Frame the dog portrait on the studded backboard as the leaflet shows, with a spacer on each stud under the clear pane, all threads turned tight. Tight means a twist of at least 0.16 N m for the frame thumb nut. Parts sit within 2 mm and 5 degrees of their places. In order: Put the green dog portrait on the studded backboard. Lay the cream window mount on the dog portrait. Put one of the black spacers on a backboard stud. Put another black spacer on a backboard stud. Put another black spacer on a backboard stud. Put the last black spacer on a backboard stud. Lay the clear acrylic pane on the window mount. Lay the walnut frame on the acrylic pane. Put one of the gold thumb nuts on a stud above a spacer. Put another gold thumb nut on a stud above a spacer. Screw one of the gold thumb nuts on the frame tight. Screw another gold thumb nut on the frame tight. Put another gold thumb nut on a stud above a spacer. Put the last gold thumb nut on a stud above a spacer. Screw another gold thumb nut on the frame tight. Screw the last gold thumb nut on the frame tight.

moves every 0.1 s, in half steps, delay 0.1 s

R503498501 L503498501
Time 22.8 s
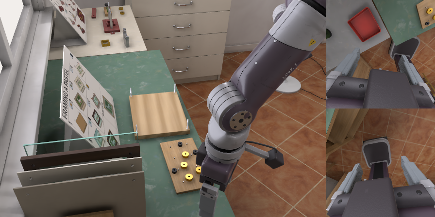C538 R591647467501600500547500588094e620527462 L530637347501600500547500588094e575527360

B501499503
B504496512
B508492525
B512489538
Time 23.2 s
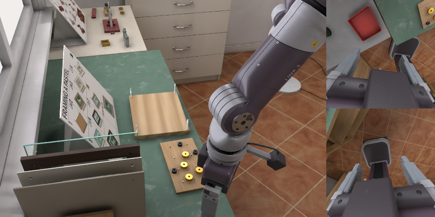C538 R590647467501600500546499589094e619527462 L531637346501600500546500589094e575527359

B516486549
B519483558
B522480566
B524479573
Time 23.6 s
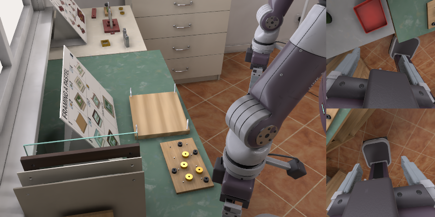C538 R578647466501600500531500595094e609527465 L538637337501600500532500595094e579527357

B525478578
B526477580
L502498500 B526477580
B526478578
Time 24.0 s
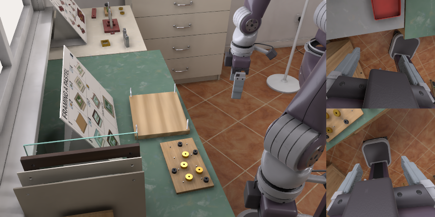C538 R560647461501600500509500600094e592527467 L550637326501600500509500600094e586527355

B524479573
B522481567
B519483559
B516486549
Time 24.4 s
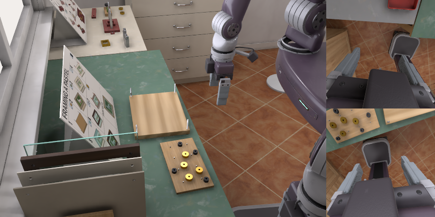C538 R545647453501600500488500599094e575527465 L564637319501600500489500599094e593527355

B512489538
B508492525
B503496512
hold
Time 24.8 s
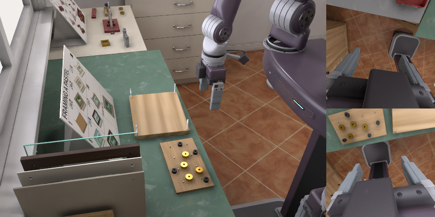C538 R539647448501600501478500598094e566527462 L570637317501600501479500598094e597527355

hold
hold
hold
hold
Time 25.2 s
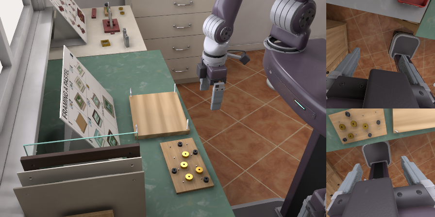C538 R540647447501600501478500598094e565527462 L571637316501600501479500598094e597527355

hold
hold
hold
R496478511500504500485 L480504514494500506500
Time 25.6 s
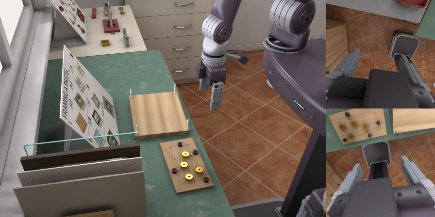C538 R540647447501600501478500598094e565527462 L571637317501600501479500598094e597527355

R490458522500508500460 L457510528487498513489
R485434533500514500461 L433514543481498519500
R480420540500518500500 L419518553477498524460
R479412544500518500500 L413518557477500530460
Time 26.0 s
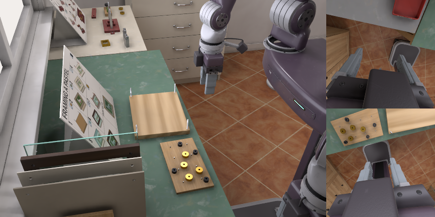C538 R537639451501600500484500599044e570523467 L563639321494600493478506597083e594527359

R482414542500518500500 L416516556480500533476
R487430533499514502500 L418514557483502537500
R492452523502510501500 L420512555485502537500
R496476511 L422510556487502538500
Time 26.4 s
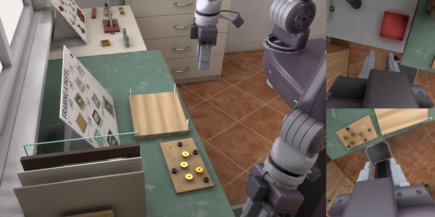C538 R533621459500600499497501600044e580516475 L543643333469592477475515596029e589529365

R498490506 L425508555492504537500
R501498503500500500500 L430506552495506539500
L435504550497508539500
Re500498500 L438502547499508540500e475540513
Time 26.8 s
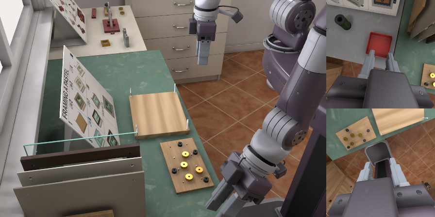C538 R533620460500600500498500600044e581515476 L528646343446580473473515595029e582534370

L442500546499508540500
L445498545499508540500
L447498544499508540500
L449498544500510538500
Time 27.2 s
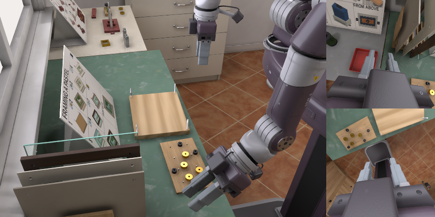C538 R533620460500600500498500600044e581515476 L517646351428564475475509596029e576542373

L451498545500510538500
L453496545499508540500
L456494542498508537500
L463494540499508534500
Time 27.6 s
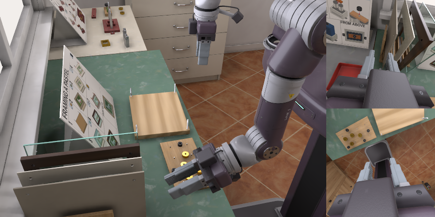C538 R533620460500600500498500600044e581515476 L506646360412543479479503598029e569553376

L470494532499508529500
L485496520500504519500
hold
hold
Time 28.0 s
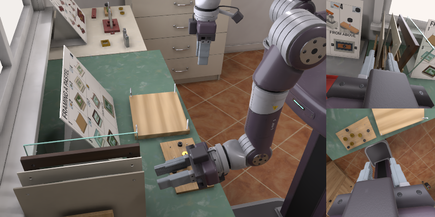C538 R533620460500600500498500600044e581515476 L499645367404524483482500598029e564563379

hold
hold
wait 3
L504496501
hold
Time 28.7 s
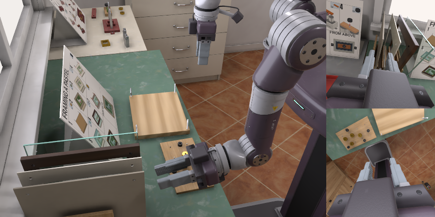C538 R533620460500600500498500600044e581515476 L499645367404524483483500598029e564563379

hold
hold
R497516489496506511500 L484508497
R491534476492510525500 L466518493
R488546460487512533500 L456520492
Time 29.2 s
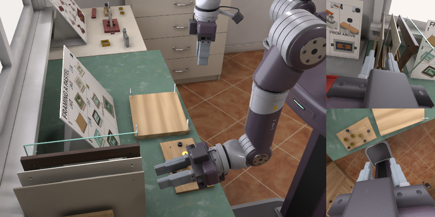C538 R532620460499600500498500600044e581515476 L499645367404524483483500598029e564563379

R489548452483514539500 L454514491500502500500
R490540454480512533500 L458512492
R492528461480508527500 L466508495
R492522466482506523500 L470506496
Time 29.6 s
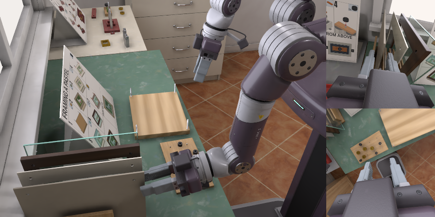C538 R529631451474596490507512599044e580518473 L489649364404524484483500599029e560568377

R490522467475506523500 L468506495
R483520469466506525500 L466506495
R477510475462502519500e465518499 L473504497
R475500481456496511500 L488502498501500498470
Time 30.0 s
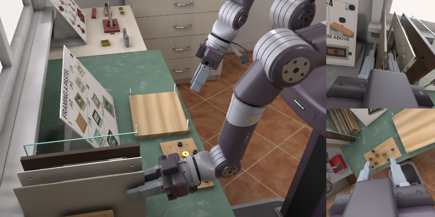C538 R527635445460589479508527596044e583526474 L483651363404524484483500599029e558572377

R479486489454490506500
R482476498453488501500
R485468506454488499500 L504480501
R486462510454486497500 L504458501
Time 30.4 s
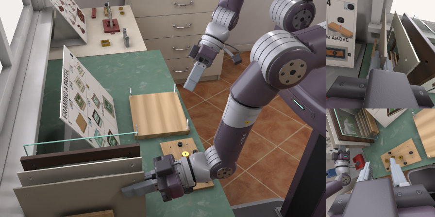C538 R521634441456573449502558581044e571526477 L480652363404525484483500599008e557572377

R485458514455486495500 L502436501
R483454520455488495500 L502424501501500503500
R484454522455486495500 L507414492507502504500
R485452525457484496500 L515408482516504510500
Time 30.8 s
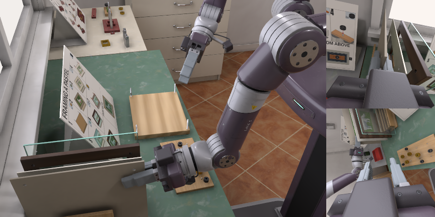C538 R518626444464554424499581558044e562529487 L480641363405526484483500599008e561562378

R489450528457484496500 L521402469525504513500
R492448531457484496500 L524400461530502512500
R490446535458482494500 L527396456530502512500
R489446539458482494500 L528396455529502514500
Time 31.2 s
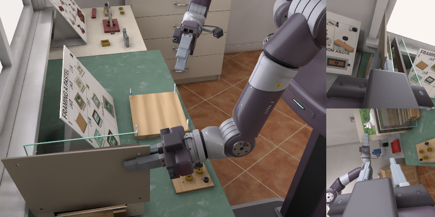C538 R515617449474532409497594534044e554535497 L483624359403523490486486598008e570547373

R492452537461486495500 L529400459530504512500
R492460531468488495500 L530408468530506510500
R496474520480492497500 L530424485534510507500
L530446506535512503500
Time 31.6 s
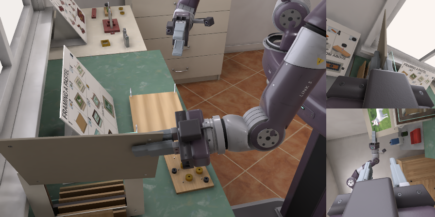C538 R513606457487504401500600504044e549541504 L490602350402517498491461592008e582535370

R500496500497500501500 L525470525534516501500
L522488541532518498500
L519502549531518496500
L517510556532518494500
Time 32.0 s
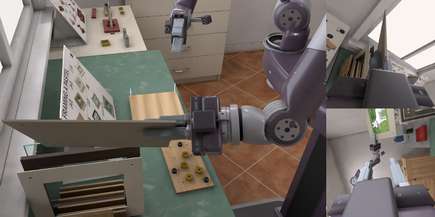C538 R513604458488500401500600500044e547543505 L495595354402517513500440580008e587531369

L518516559532520492500
L518516561532520494500
L520516560532520494500
L520516560532520492500
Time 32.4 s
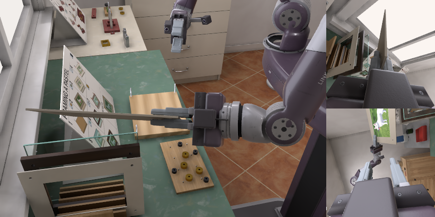C538 R513604458488500401500600500044e547543505 L498598366406518530506424565008e586531369

L519512557532520492500
L519510555532518492500
L520508553530518491500
L522506554530520491500
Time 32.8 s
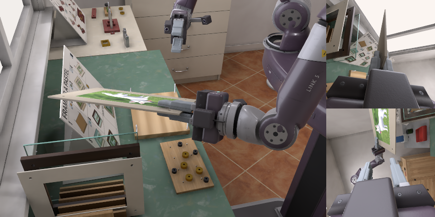C538 R513604458488500401500600500044e548543505 L501601377412516544508412547008e583533368

L522506554530520491500
L522506554530520491500
L521504551530520491500
L521504549530520491500
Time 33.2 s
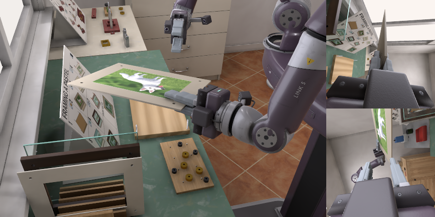C538 R513604458488500401500600500044e548543505 L505603388420510559507404526008e579536368

L520504547528518491500
L518504540524516491500
L514500526516510495500
R504498499
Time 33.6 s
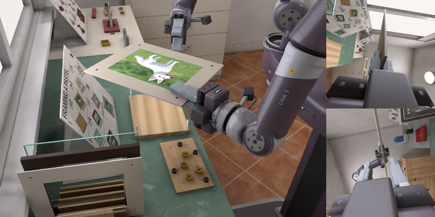C538 R513605458488500401500600500044e548543505 L509604398429502571501400505008e574540369

hold
hold
hold
hold
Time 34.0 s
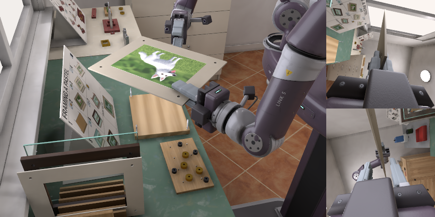C538 R513604458488500401500600500044e548543505 L510605401431500573500400500008e574541369

L502498501
R503496499
hold
R503498499
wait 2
R506500483497502501500
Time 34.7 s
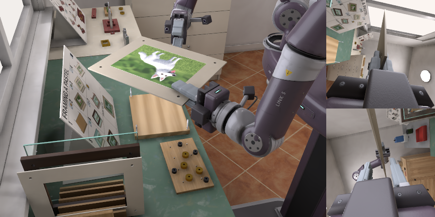C538 R513604458488500401500600500044e548543505 L510605401431500573500400500008e574541369

R510502465497504501500
R507502454
R502500450
R497498446
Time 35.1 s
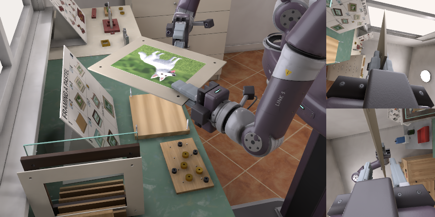C538 R514605452487499401500600499044e547542502 L510605401431500573500400500008e574541369

R494498447
R496498454
R498498463
R501496479
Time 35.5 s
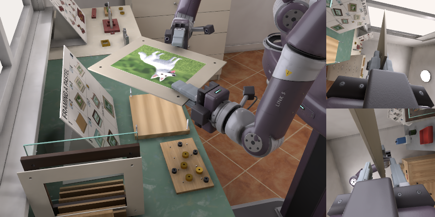C538 R512605441487499401500600499044e546542494 L510605401431500573500400500008e574541369

hold
R502498501
R501498503499500502460
R502498501499500502460
